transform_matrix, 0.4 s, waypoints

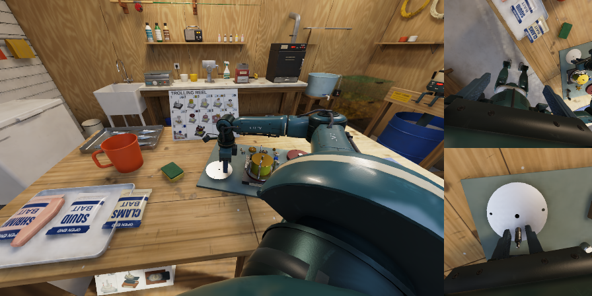R 409 -437 45, -1 1 -100, 62 -78 -1, 30. L 352 19 513, 0 0 -100, 0 -100 0, 110. Base. Head -47 35. Camera 89 -65 491, 55 -60 -57, -74 -68 0
right matrix: 0.784 0.620 -0.007 0.409 0.620 -0.784 0.009 -0.437 0.000 -0.011 -1.000 0.045; gripper: 0.030
left matrix: 1.000 -0.001 0.001 0.352 -0.001 -1.000 -0.001 0.019 0.001 0.001 -1.000 0.513; gripper: 0.110
base: 0.000 0.000 0.000
head: -0.828 0.609

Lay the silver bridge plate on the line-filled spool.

right matrix: 0.785 0.620 -0.006 0.409 0.620 -0.785 0.009 -0.437 0.001 -0.010 -1.000 0.046; gripper: 0.002
